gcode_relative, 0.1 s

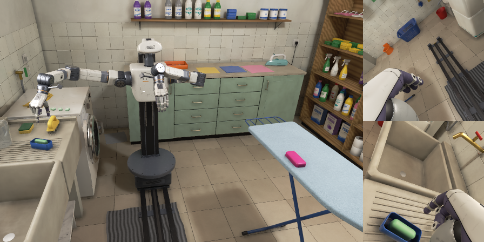R 526 -684 1032, 1 0 -100, 90 -44 1, 51, tips 14 2 124, 15 92 126, 6 44 74, -10 41 65, -21 38 59. L 589 -15 1079, 0 0 -100, -100 0 0, 96, tips 15 12 123, 21 -106 124, 4 -106 125, -13 -107 122, -28 -104 102. Base. Camera 2038 -239 1731, -86 22 -46, 24 97 2

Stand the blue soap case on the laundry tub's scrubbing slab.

T1 G91 G1 X0.0 Y0.0 Z0.0 A0.0 B0.0 C0.0 S50.7
